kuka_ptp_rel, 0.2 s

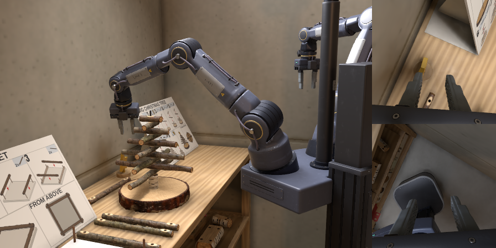R joints -8 -7 -12 103 -22 83 18, 332 -331 341, 0 0 -100, -34 -94 0, 50. L joints 17 41 -15 60 12 62 -69, 602 431 195, 28 -21 -94, -58 -82 0, 34. Torso joints 537. Base. Camera -842 1065 535, 83 -53 -20, -54 -84 -2

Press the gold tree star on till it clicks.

L: PTP_REL {A1 4.20, A2 6.98, A3 2.53, A4 -7.44, A5 0.05, A6 2.52, A7 -8.04}
